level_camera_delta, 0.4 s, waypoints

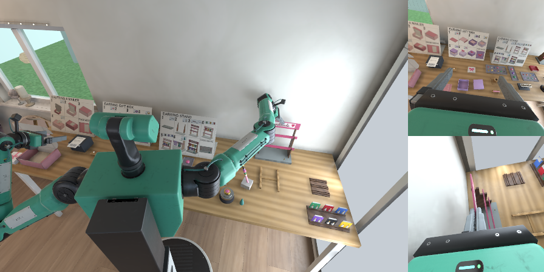R 511 825 1092, 67 72 -16, -23 -1 -97, 3. L -713 608 726, 26 53 81, 95 0 -31, 110. Base. Camera 1096, -1 65 76, 100 2 0

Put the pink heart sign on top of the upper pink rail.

R500498498500500500497 L499500500500500500500 B500501500
